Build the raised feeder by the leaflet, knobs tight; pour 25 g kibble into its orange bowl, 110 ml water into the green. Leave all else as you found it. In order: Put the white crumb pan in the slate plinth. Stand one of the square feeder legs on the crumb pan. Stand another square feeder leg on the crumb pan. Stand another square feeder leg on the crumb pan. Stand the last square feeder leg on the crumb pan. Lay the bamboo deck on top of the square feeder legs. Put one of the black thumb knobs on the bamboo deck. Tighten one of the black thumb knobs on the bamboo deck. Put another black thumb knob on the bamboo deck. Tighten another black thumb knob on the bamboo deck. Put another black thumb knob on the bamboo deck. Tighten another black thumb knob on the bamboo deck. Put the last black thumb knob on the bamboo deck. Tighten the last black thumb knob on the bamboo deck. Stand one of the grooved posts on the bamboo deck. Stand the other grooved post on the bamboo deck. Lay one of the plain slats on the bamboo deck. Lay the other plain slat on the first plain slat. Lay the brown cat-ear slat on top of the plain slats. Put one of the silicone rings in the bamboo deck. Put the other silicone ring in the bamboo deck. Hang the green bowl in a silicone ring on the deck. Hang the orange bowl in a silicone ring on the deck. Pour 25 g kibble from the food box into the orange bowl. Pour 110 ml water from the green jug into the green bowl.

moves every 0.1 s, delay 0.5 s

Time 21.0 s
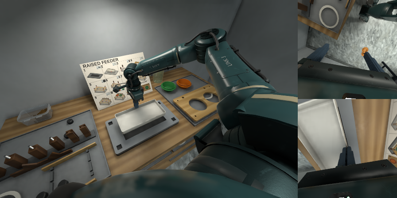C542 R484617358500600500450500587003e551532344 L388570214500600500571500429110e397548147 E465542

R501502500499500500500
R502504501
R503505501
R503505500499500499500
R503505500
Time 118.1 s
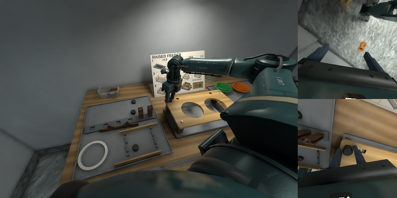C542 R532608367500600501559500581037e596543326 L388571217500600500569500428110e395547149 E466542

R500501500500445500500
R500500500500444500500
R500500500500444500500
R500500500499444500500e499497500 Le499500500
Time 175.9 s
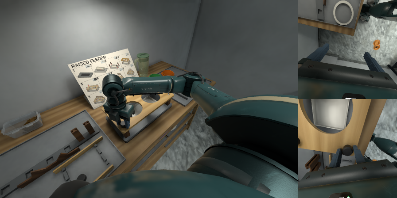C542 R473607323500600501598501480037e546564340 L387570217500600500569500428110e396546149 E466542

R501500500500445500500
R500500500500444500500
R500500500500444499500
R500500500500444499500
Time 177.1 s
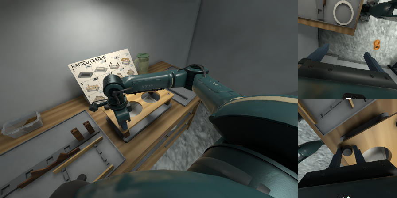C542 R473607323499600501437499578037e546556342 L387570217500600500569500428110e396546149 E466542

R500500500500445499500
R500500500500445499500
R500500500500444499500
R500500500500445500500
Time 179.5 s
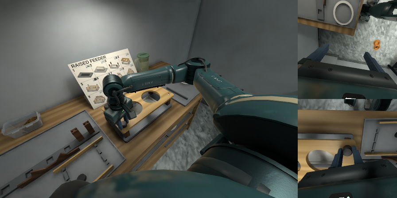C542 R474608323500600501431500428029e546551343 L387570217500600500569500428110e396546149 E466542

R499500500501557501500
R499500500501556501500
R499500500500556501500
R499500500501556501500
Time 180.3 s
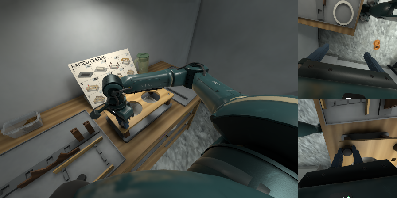C542 R473608323500600500433500575029e546556342 L387570217500600500569500428110e396546149 E466542

R500500501501556501500
R500500500501557500500
R500500500501557500500
R500500500501556500500
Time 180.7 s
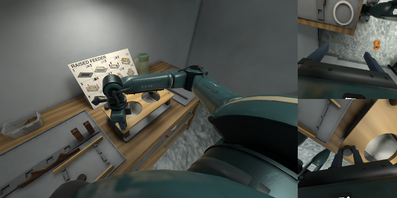C542 R473608323500600500509500600029e546558342 L387570217500600500569500428110e396546149 E466542

R500500500501555500500
R500500500500556500500
R500500500500556501500
R500500500500557501500
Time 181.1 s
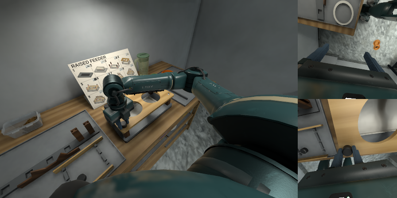C542 R473608323499600501580500560029e546560341 L387570217500600500569500428110e396546149 E466542

R500500500500556500500
R499500500500555500500
R500500500500547501500
R500500500501526501500
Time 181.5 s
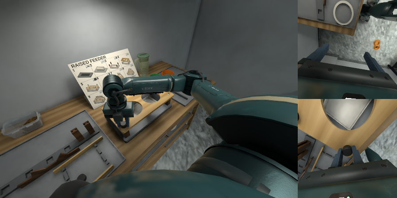C542 R474608323499600501599501483029e546563340 L387570217500600500569500428110e396546149 E466542

hold
R499500500500501500500
hold
hold
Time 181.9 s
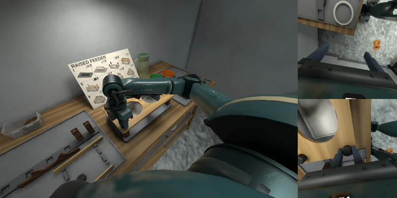C542 R474608323500600500559501419029e546567339 L387570217500600500569500428110e396546149 E466542

R500500500500500500510
R500500500500500500508
hold
R500500500
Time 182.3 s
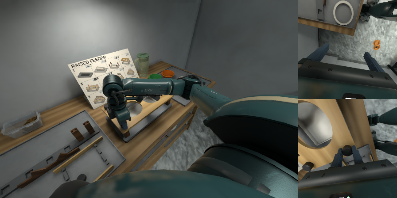C542 R473608323500600500552500415029e546567339 L387570217500600500569500428110e396546149 E466542

R500500500500491500500
R500500500500470500500
R500500500500452500500
R500500500500446500500
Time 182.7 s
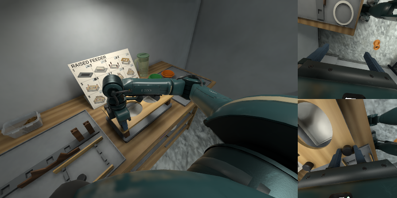C542 R473608323500600500552500415037e546567339 L387570217500600500569500428110e396546149 E466542

R500499500500444500500
R500499500500444500500e501489503
R500500500500444499500
R500500500500444499500
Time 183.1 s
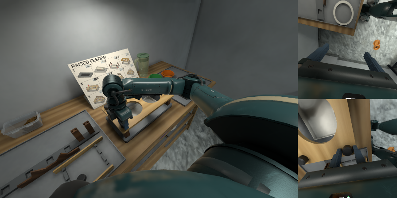C542 R473608323500600501580501440037e546566340 L387570217500600500569500428110e396546149 E466542

R500500500500444500500
R501500501500444500500
R500500500500444499500
R500499500500444499500
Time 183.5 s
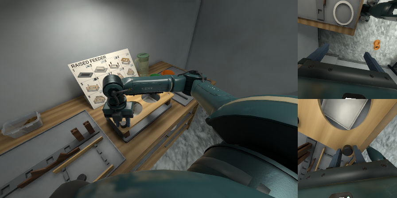C542 R473608323500600501598500518037e546562341 L387570217500600500569500428110e396546149 E466542

R500500500499444500500
R500500500499444500500
R500500500500444499500
R500499500500444499500
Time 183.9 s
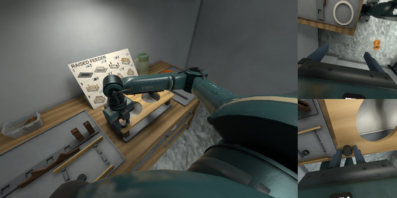C542 R473608323500600501553499585037e546559341 L387570217500600500569500428110e396546149 E466542

R500499500500444500500
R500500500500445500500
R500500500500444499500
R500500500500444499500
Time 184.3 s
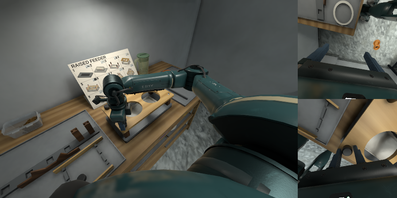C542 R473608323500600501475499597037e546557342 L387570217500600500569500428110e396546149 E466542

R500500500499444500500
R500500500499445500500
R500500500500444499500
R500500500500444499500e498492501
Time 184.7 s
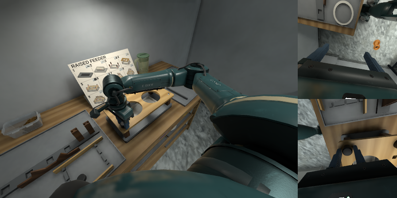C542 R473607323500600501412499547037e546555342 L387570217500600500569500428110e396546149 E466542

R500500500500444499500
R500499501500445500500
R500500500500444500500
R500500500500445499500
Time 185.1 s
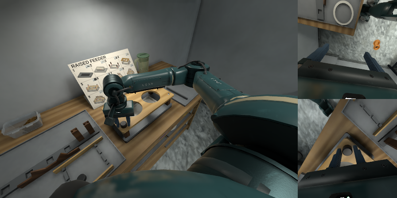C542 R473607323499600501405500468037e546553342 L387570217500600500569500428110e396546149 E466542

R500500500500452499500
R500499500500474500500
hold
R500500500500499500500
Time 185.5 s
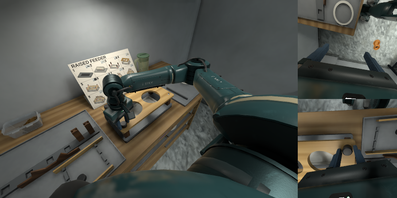C542 R473607323499600501460500409037e546551343 L387570217500600500569500428110e396546149 E466542

R500500500500500500463
hold
R500500500
hold
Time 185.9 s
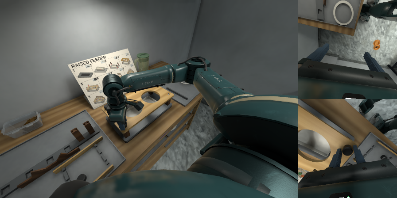C542 R473607323499600501503501400037e546550343 L387570217500600500569500428110e396546149 E466542

R500500500500509500500
R500500500500530500500
R500500500500547500500
R500500500500554501500
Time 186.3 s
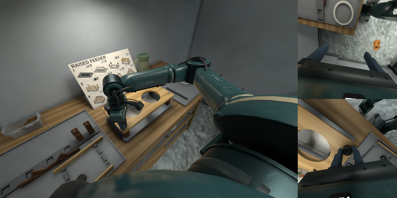C542 R473607323499600501503501400029e546550343 L387570217500600500569500428110e396546149 E466542

R500500500500556501500
R500500500500556501500
R500500500500555501500e501501500
R499500500500555501500
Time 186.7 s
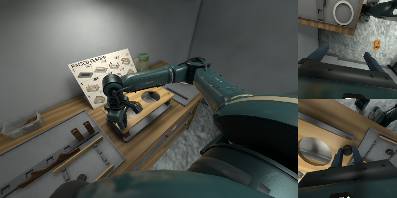C542 R474607323500600501465501406029e546551343 L387570217500600500569500428110e396546149 E466542

R499500500500557501500
R500500500501557501500
R500500500501557501500
R500500500500556501500
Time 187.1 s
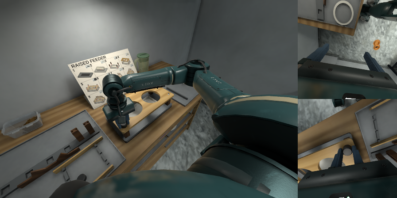C542 R474607323500600501408500461029e546553343 L387570217500600500569500428110e396546149 E466542

R499500500500556501500
R499500500501556501500
R500500500501555501500
R500500500501556501500
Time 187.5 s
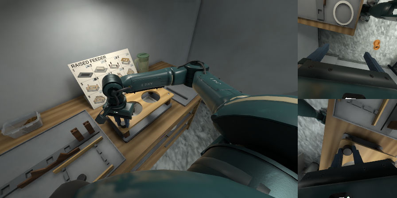C542 R474607323500600501409500542029e546554342 L387570217500600500569500428110e396546149 E466542

R500500500501556501500
R500500500501556501500e499502499
R500500500501556501500
R500500500501557500500
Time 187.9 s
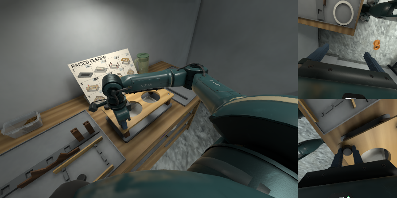C542 R474607323500600500469500595029e546557342 L387570217500600500569500428110e396546149 E466542

R500500500501555500500
R500500500501556500500
R500500500501556500500
R500500500500556500500
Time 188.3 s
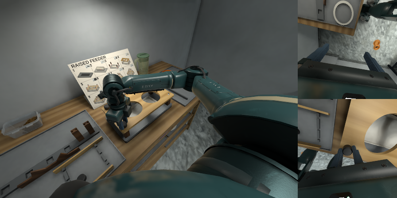C542 R474607323499600500549500587029e547559341 L387570217500600500569500428110e396546149 E466542

R500500500500556500500
R500500500500556500500
R500500500500556501500
R499500500500557501500
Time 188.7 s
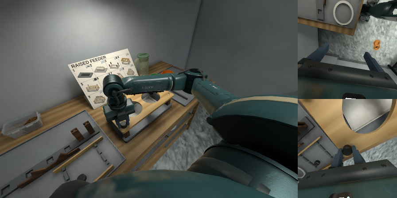C542 R473607323499600501597500524029e546562341 L387570217500600500569500428110e396546149 E466542

R499500500500548501500e499504499
R499500500500526501500
hold
hold
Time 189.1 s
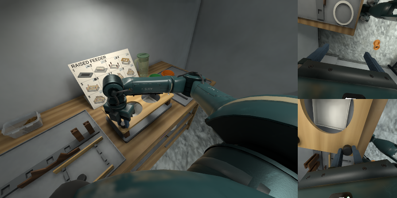C542 R474608323500600501584501445029e546565340 L387570217500600500569500428110e396546149 E466542

R499500500501500500510
R499500500501500500508
hold
hold
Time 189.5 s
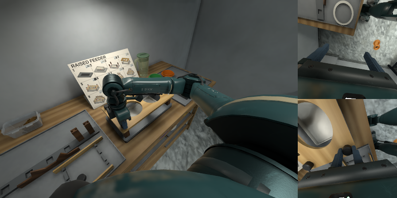C542 R474607323500600500552500415029e546566339 L387570217500600500569500428110e395546149 E466542

R501500500500498500500
R501500500500481500500
R500500500499460500500
R500500500499447500500
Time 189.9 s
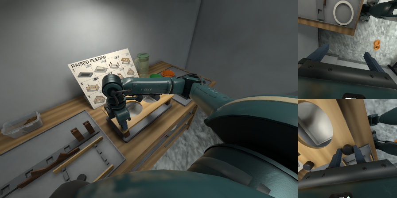C542 R473607323500600501552501415037e546566340 L387570217500600500569500428110e396546149 E466542

R500500500500445499500
R500500500500445499500
R500500500500444500500
R501501500500444500500
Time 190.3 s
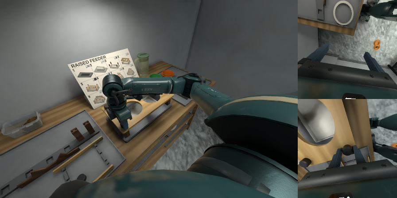C542 R473607323499600501574501433037e546565340 L387570217500600500569500428110e396546149 E466542

R500500500500444500500
R499500500500445500500
R500500500500444499500
R500500500500444499500
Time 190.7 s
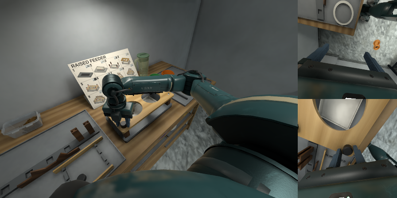C542 R473607323500600501600500508037e546562341 L387570217500600500569500428110e396546149 E466542

R500500500500443500500
R500500500500443500500
R500499501500444499500
R500500500500444499500e501491502
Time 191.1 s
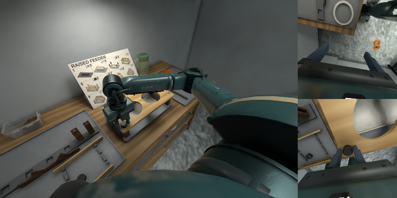C542 R473607323500600501562499578037e546560341 L387570217500600500569500428110e396546149 E466542

R500500500499444499500
R500500500499444500500
R500500500500443500500
R500500500500444500500
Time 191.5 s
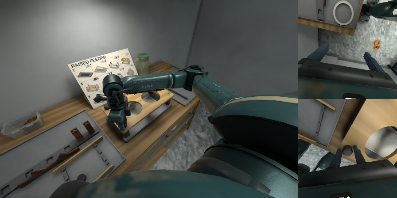C542 R473607323500600501485499599037e546557342 L387570217500600500569500428110e395546149 E466542

R500500500500444499500
R500500500500445499500
R500500500500445499500
R500500500500444500500
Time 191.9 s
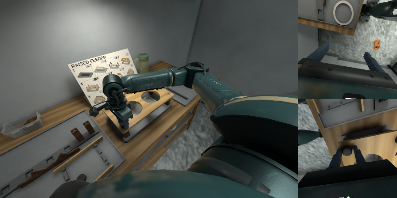C542 R473608323499600501417499555037e546555342 L387570217500600500569500428110e396546149 E466542

R500500500500444500500
R500500500500444499500
R500500500500445499500
R500500500500444499500
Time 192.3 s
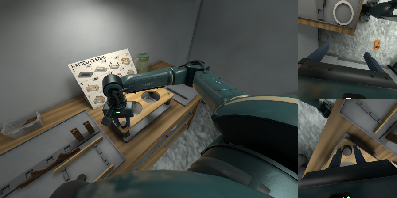C542 R473608323500600501403500477037e546553342 L387570217500600500569500428110e396546149 E466542

R501500500500445499500
R500500500500462500500
R500500500500485500500
R500500500500497500500
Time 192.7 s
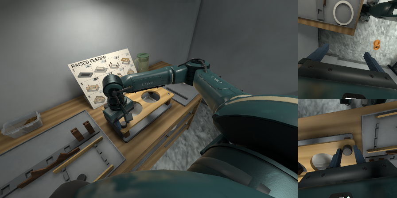C542 R473608323499600501451501413037e546552343 L387570217500600500569500428110e396546149 E466542

R500500500500500500463
hold
hold
hold
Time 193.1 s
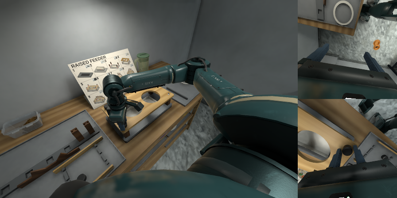C542 R474608323499600501503501400037e546551343 L387570217500600500569500428110e396546149 E466542

R500500500500502500500
R500500500500519500500
R500500500500540500500e499499500
R500500500500552501500
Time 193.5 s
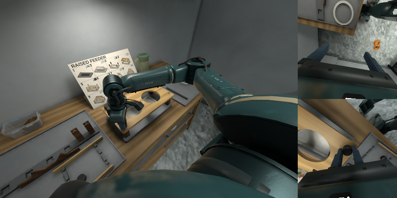C542 R474608323499600501503501400029e546551343 L387570217500600500569500428110e396546149 E466542

R500500500500555501500
R500500500500556501500
R500500500500555501500
R499500500500556501500
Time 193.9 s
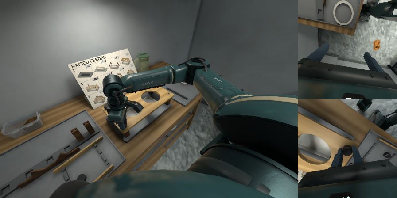C542 R474608323500600501474501403029e546551343 L387570217500600500569500428110e396546149 E466542

R499500500500557501500
R499500500501556501500
R500500500501556501500
R500500500501555501500e501502500
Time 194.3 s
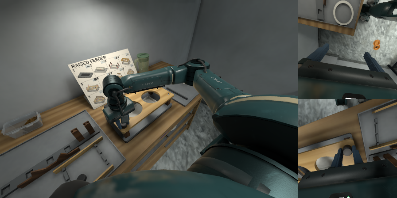C542 R474608323500600501412500452029e546553343 L387570217500600500569500428110e396546149 E466542

R500500500501556501500
R499500500501555501500
R499500500501556501500
R499500500501557502500
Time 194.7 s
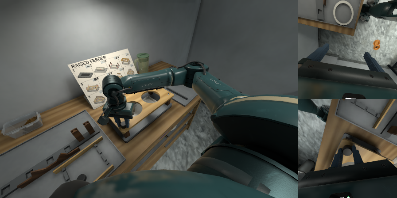C542 R474608323500600501405500532029e546555342 L387570217500600500569500428110e396546149 E466542

R500500500500500500500
hold
hold
hold
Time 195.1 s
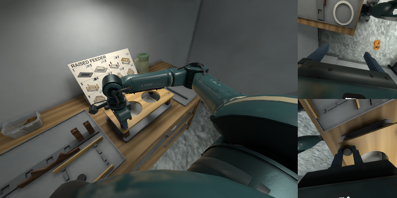C542 R473608323500600500458500591029e546556342 L387570217500600500569500428110e395546149 E466542

hold
R500500500500500500500
R500500500500507500500
R500500500500515500500
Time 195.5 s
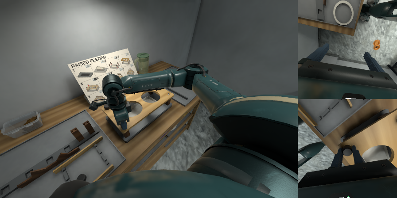C542 R473608323500600500459500591029e546556342 L387570217500600500569500428110e396546149 E466542

R500500500500520500500
R500500500500521500500
R500500500500519500500
R500500500500517500514
R500500500500511500500
hold
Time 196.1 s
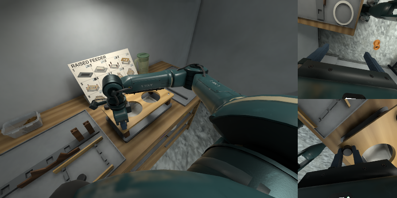C542 R473608323500600500470500596029e546557342 L387570217500600500569500428110e396546149 E466542

hold
R500498500
R500485500
R499471498500499500500
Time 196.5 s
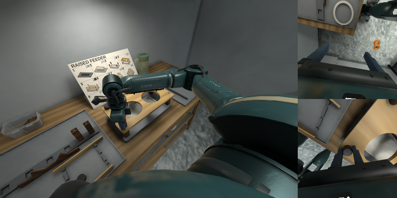C542 R473608323500600500495500600034e546558342 L387570217500600500569500428110e396546149 E466542

R494469492500495500500
R488476485500491500503
R481492477500486500500
R477507472500483500500
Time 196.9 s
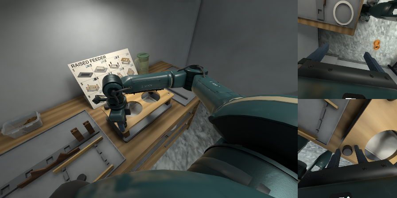C542 R473607323500600500497500600044e546557342 L387570217500600500569500428110e396546149 E466542

R475515470500481500500
R476516470500481500500
R476516469500481500500
R476516469500481500500
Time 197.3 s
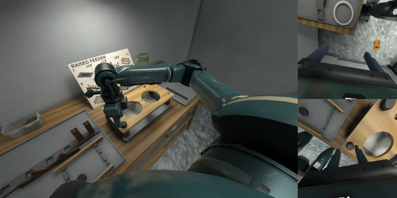C542 R470595319500600500488500599047e539552342 L387570217500600500569500428110e395546149 E466542

R475515469500481500500
R475515470500481500500
R475515469500481501500
R476515470499481501500
